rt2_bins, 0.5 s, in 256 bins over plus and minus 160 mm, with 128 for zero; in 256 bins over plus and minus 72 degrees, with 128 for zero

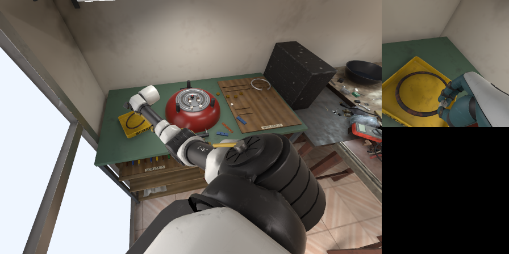R 632 -377 86, 2 6 -100, 96 -29 1, 5, tips 15 37 123, 23 57 125, 6 57 125, -10 43 56, -22 42 51. Base. Head -51 51. Camera 41 -64 732, 40 -49 -78, -78 -63 0

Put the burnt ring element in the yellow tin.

0 124 124 110 136 119 128 255 128 128 128 128 128 128 128 128 128 128 128 128 128 128 128 128 128 128 128 128
